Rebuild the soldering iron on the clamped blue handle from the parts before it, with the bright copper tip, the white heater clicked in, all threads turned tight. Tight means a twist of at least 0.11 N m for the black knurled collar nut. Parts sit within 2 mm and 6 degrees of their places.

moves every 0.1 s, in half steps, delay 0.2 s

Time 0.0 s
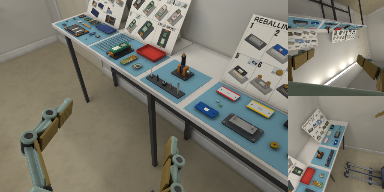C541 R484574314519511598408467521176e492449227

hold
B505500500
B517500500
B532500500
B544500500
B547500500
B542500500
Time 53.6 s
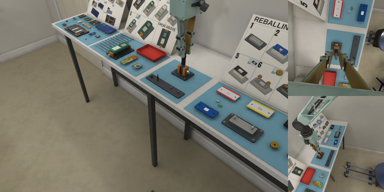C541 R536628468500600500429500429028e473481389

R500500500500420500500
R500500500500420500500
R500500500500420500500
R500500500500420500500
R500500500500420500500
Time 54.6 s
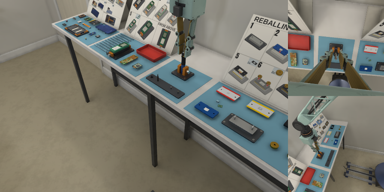C541 R536628468500600500569500427028e473481389

R500500500500420500500
R500500500500420500500
R500500500500420500500
R500500500500420500500
R500500500500420500500
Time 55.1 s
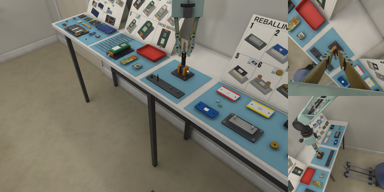C541 R536628468500600500600500496028e473481389

R500500500500420500500
R500500500500418500500
R500500500500420500500
R500500500500420500500
R500500500500420500500
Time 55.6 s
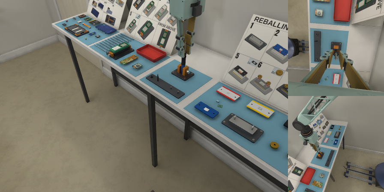C541 R536628468500600500574500567028e473481389

R500500500500420500500
R500500500500420500500
R500500500500418500500
R500500500500418500500
R500500500500420500500
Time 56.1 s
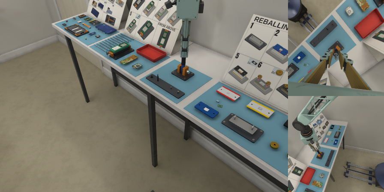C541 R536628467500600500507500600028e473481389

R500500500500420500500
R500500500500426500485
R500500500500454500500
R500500500500482500500
hold
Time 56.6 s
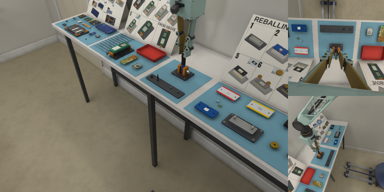C541 R536628467500600500439500579025e473481389

hold
R500500500500502500491
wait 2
R500500500500534500500
R500500500500568500500
R500500500500580500500
